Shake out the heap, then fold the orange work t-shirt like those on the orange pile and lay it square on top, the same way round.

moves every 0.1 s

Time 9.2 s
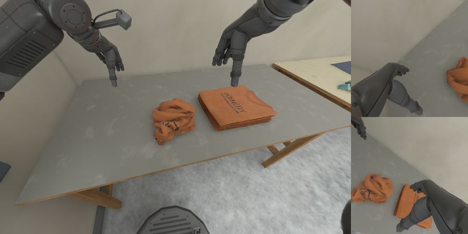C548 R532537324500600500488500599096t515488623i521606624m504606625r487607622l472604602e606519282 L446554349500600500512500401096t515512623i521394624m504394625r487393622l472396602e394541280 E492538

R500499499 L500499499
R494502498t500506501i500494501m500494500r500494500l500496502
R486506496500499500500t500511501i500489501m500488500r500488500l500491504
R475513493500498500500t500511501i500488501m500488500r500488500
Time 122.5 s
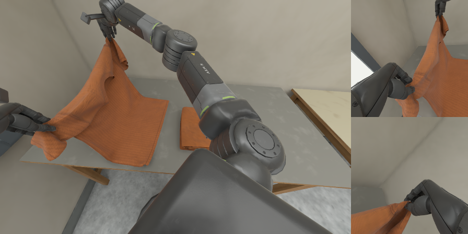C550 R414552424478590538436458565000t515540625i522552626m503547625r487546622l472549609e503537346 L406575300517593532566514426000t514462625i521449626m504449626r488453622l473451609e382572203 E450548

R501512497500501499500 L501511498499498501500
R501522497499502499500 L503520498498497501500
R501527497499502499500 L504525497497496501500
R501532496499501498500 L505529497496496501500
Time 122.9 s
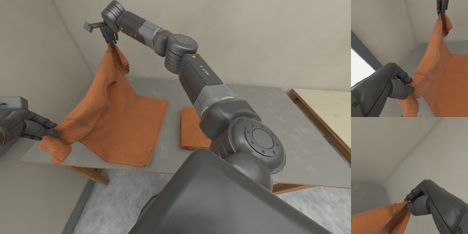C550 R414561423480591537437459566000t515540625i522552626m503547625r487546622l472549609e504541348 L406583299514594530569512428000t514462625i521449626m504449626r488453622l473451609e383575204 E450548

R502531496499501498500 L506528497496496501500
R502531496499502498500 L507527497496496501500
R502530497499502499500 L508527497496496501500
R502531496499502499500 L508527498496496501500
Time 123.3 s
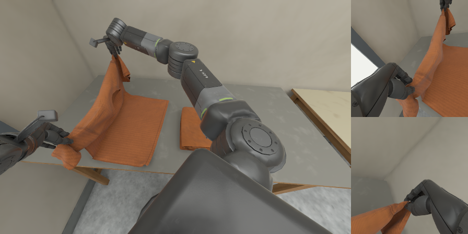C550 R415574422483592536438462568000t515540625i522552626m503547625r487546622l472549609e506546349 L409594299511596525572509432000t514462625i521449626m504449626r488453622l473451609e385580205 E450548

R503531497499502498500 L509527498497496501500
R503531496499502498500 L510526498497497500500e505510504
R504531496498502498500 L512526497497497499500e505510503
R504531496498502498500 L513525497497498499500
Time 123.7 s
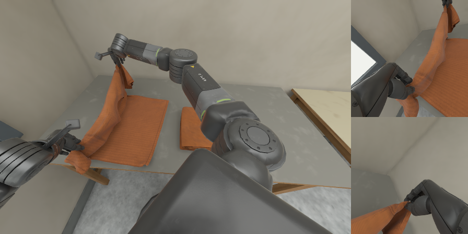C550 R416587422486593535439465571000t515540624i522552626m503547625r487546622l472549609e507551349 L413606298510597521575506435000t514462625i521449626m504449626r488453622l473451609e387585206 E450548

R504531496499502498500 L515525497497498500500
R504530496499502498500 L516525497497498500500
R505530497499502498500 L517525497497497499500
R506531497498502498500 L518525497497497499500
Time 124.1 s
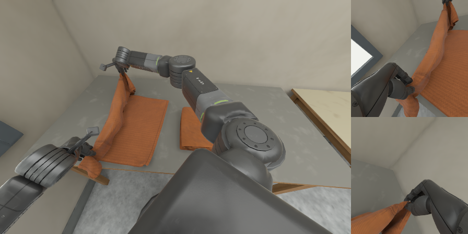C550 R418601421490594533440468573000t515540624i522552626m503547625r487546622l472549609e507556349 L419617297510598517578503437000t514462625i521449626m504449626r488453622l473451609e391591209 E450548

R506530496498502498500 L518523498497497499500
R505524496499502498500 L516518498
R503516497 L512513498498499500500
R502508498 L507506498
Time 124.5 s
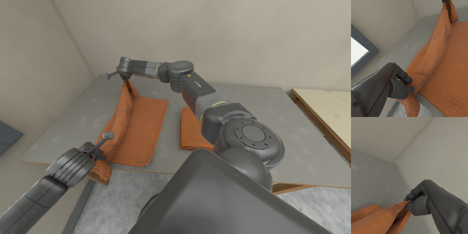C550 R420611420493595532441470575000t515540624i522552626m503547625r487546622l472549609e506561348 L425625297510598514579500439000t514462625i521449626m504449626r488453622l473451609e395595211 E450548

hold
hold
hold
hold
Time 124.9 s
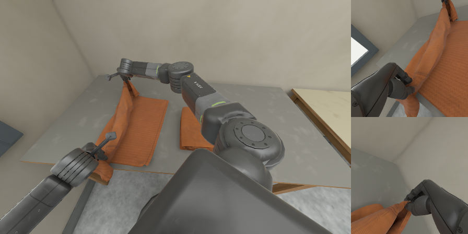C550 R420612420493595532441470575000t515540624i522552626m503547625r487546622l472549609e506561349 L426625297510599514579500439000t514462625i521449626m504449626r488453622l473451609e395596212 E450548

hold
hold
B502502500
B510507500
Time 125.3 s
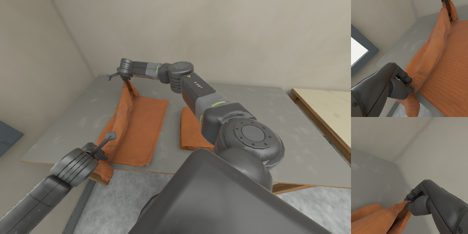C550 R420612420493595532441470575000t515540624i522552626m503547625r487546622l472549609e506561348 L425625297510599514579500439000t514462625i521449626m504449626r488453622l473451609e395596212 E450548

R499499498 B520515500
B530523500
B539529500
B546534500
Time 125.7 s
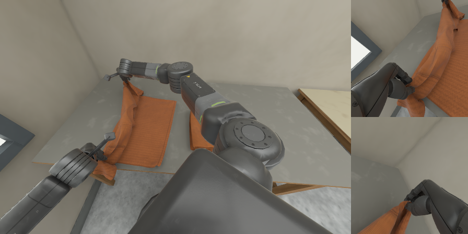C550 R419612420493595532441470575000t515540624i522552626m503547625r487546622l472549609e508561348 L425625296510599514580500439000t514462625i521449626m504449626r488453622l473451609e397596211 E450548

B550537500
B551539500
B551538500
R502497499500501500500 B549536500
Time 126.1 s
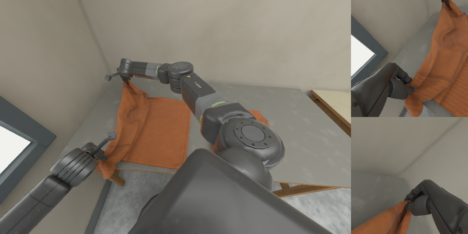C550 R420612420493595532441471575000t515540624i522552626m503547625r487546622l472549609e510561348 L426625297510599514579500439000t514462625i521449626m504449626r488453622l473451609e399596212 E450548

B544533500
L501499499 B536527500
B528521500
B517513500
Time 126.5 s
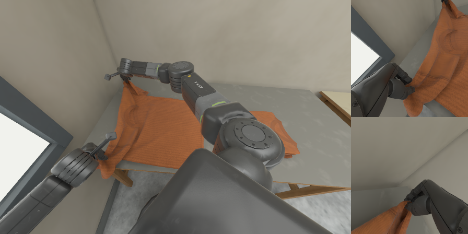C550 R421612420494595532442471576000t515540624i522552626m503547625r487546622l472549609e510561348 L427626296511598514579500439000t514462625i521449626m504449626r488453622l473451609e398596212 E450548

hold
hold
hold
hold
